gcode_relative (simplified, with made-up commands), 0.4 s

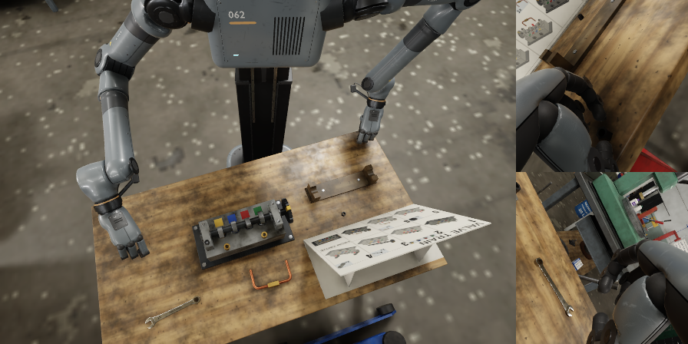R 555 -362 994, 39 -12 -91, 73 64 23, 11, tips 17 27 107, 26 66 109, 6 44 75, -13 40 66. L 84 381 804, 1 1 -100, -99 17 -1, 12, tips 18 -26 107, 26 -67 109, 6 -44 75, -13 -40 67. Base. Camera 720 -25 1819, -43 0 -90, 1 100 0

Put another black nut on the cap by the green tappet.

T1 G91 G1 X0.0 Y0.0 Z0.0 A0.0 B0.0 C0.0 S11.6
T2 G91 G1 X0.5 Y-0.3 Z-3.4 A0.0 B0.0 C-0.2 S12.6
T2 M100 (thumb) 0.1 -1.0 0.0
T2 M100 (index) 0.1 1.6 0.0
